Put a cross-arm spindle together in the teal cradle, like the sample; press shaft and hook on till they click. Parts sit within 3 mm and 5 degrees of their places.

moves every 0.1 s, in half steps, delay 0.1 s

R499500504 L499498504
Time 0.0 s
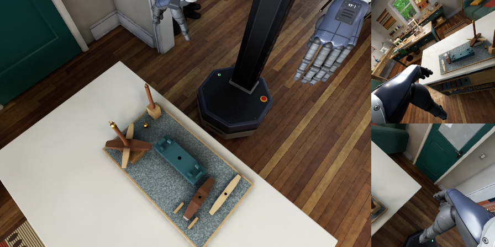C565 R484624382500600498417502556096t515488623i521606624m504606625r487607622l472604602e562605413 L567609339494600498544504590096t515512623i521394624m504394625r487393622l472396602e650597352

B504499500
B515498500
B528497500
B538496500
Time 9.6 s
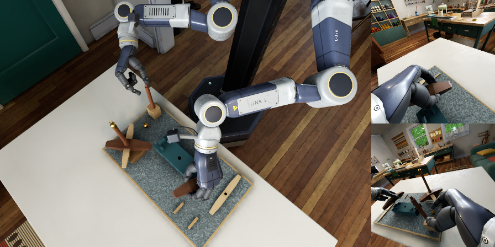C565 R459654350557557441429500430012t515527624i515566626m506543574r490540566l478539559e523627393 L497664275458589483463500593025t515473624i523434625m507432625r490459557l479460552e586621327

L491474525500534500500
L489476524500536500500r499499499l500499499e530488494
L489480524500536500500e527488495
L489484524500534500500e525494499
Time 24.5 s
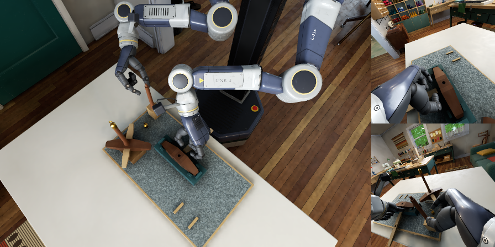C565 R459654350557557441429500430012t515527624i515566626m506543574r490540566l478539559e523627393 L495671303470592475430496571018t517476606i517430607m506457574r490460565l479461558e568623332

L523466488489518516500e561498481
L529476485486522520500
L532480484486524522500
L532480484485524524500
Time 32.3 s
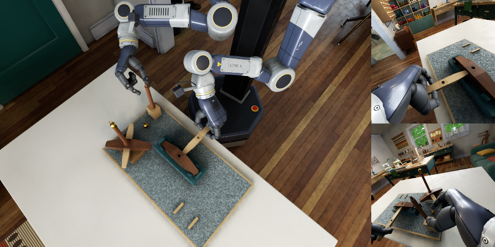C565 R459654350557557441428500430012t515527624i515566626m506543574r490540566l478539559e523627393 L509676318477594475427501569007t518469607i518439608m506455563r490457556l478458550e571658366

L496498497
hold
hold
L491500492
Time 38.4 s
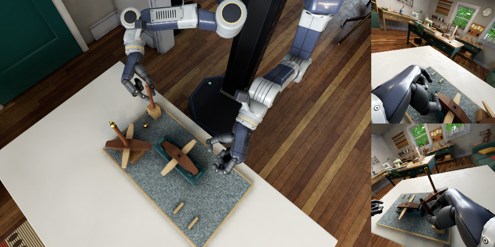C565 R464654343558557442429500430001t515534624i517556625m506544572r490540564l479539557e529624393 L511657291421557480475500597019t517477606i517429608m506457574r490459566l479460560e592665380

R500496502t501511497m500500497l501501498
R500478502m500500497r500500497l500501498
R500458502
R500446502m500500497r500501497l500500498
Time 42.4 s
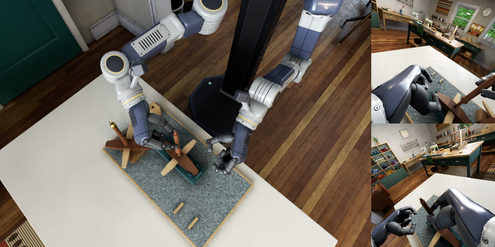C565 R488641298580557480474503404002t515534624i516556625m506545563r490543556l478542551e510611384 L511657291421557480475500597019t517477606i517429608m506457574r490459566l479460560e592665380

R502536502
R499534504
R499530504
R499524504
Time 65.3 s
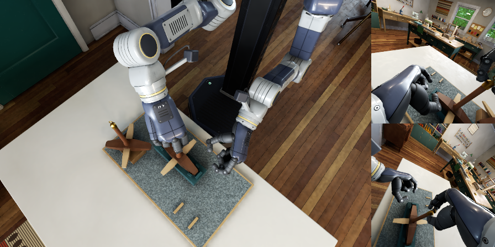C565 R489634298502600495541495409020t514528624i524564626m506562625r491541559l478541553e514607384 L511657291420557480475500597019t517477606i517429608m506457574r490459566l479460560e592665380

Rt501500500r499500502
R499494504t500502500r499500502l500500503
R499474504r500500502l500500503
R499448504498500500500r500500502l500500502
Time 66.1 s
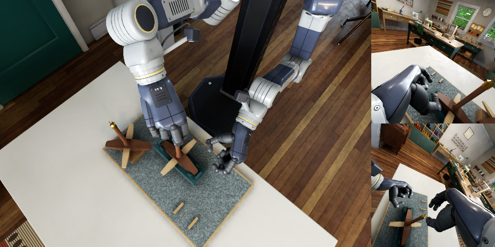C565 R489616299502599486541487410024t515527624i524567626m506566625r490540565l479539559e519599383 L511657291420557480475500597019t517477606i517429608m506457574r490459566l479460560e592665380

R511396525465502501500
R516404532465500501500
R529434549465500503500e558512517
R541476563463500503500e575542531
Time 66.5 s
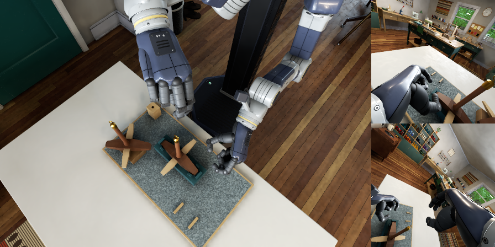C565 R493593304500591459541463417024t515527624i524567626m506566625r490540566l478540559e530599386 L511657291421557480475500597019t517477606i517429608m506457574r490459566l479460560e592665380

R536534554463500501500e571580544
R522582535465500501500e555602554
R509604524467500502500e539608561
R504602519469502502500e528602567
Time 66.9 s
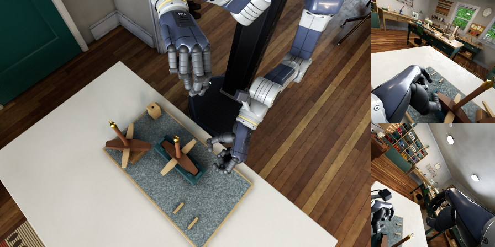C565 R500603313499576435542442430024t515527624i524567626m506566625r490540566l478540559e543620398 L512657292420557480475500597019t517477606i517429608m506457574r490459566l479460560e592665380

R503578515475502501500e517580558
R504552513484500501500e506552540
R503526507492500500500
R502508502
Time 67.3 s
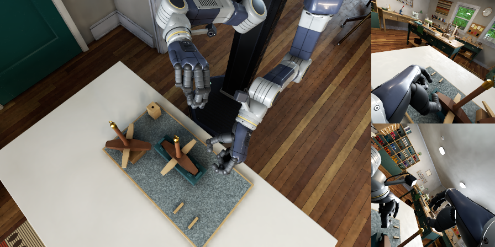C565 R500618315497564424542431441024t515527624i524567626m506566625r490540566l478540559e546632408 L511657292421557480475500597019t517477606i517429608m506457574r490459566l479460560e592665380

hold
hold
hold
hold
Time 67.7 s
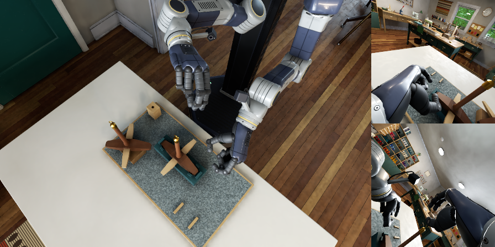C565 R500618315497564423542431441024t515527624i524567626m506566625r490540566l478540559e546632408 L511657291421557480475499597019t517477606i517429608m506457574r490459566l479460560e592665380

R499498504
hold
hold
hold
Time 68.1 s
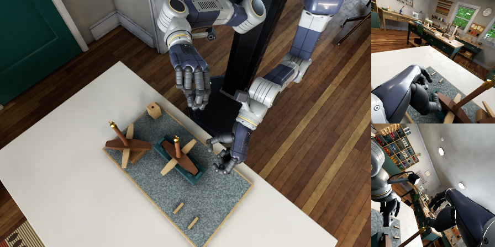C565 R500618315497564424542431441024t515527624i524567626m506566625r490540566l478540559e546632408 L511657291420557480475500597019t517477606i517429608m506457574r490459566l479460560e592665380

hold
hold
hold
hold
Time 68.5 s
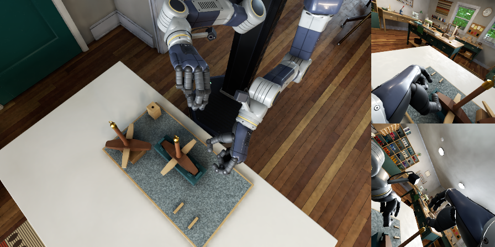C565 R500618315497564424542431441024t515527624i524567626m506566625r490540566l478540559e546632408 L511657291420557480475500597019t517477606i517429608m506457574r490459566l479460560e592665380

done
